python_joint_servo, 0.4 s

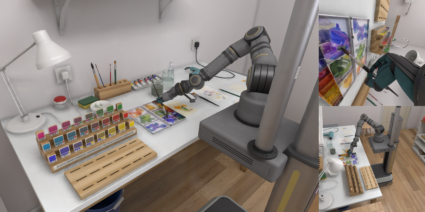R joints 58 68 55 124 -37 -16 -108, 506 96 79, 79 0 -62, -1 100 0, 0, tips 15 29 90, 16 46 92, 5 37 54. Torso joints 564. Base. Camera -274 776 634, 66 -57 -49, -65 -76 2
arm.servo_j([1.010, 1.179, 0.961, 2.169, -0.651, -0.285, -1.879])
arm.gripper.move(0.000)
arm.move_thumb(0.015, 0.029, 0.090)
arm.move_index(0.016, 0.046, 0.092)
arm.move_middle(0.005, 0.037, 0.054)
torso.move(0.564)
base.move(0.000, 0.000, 0.000)

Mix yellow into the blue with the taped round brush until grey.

arm.servo_j([1.014, 1.133, 0.919, 2.285, -0.633, -0.385, -1.897])
arm.move_thumb(0.015, 0.033, 0.089)
arm.move_index(0.016, 0.042, 0.090)
arm.move_middle(0.005, 0.037, 0.053)
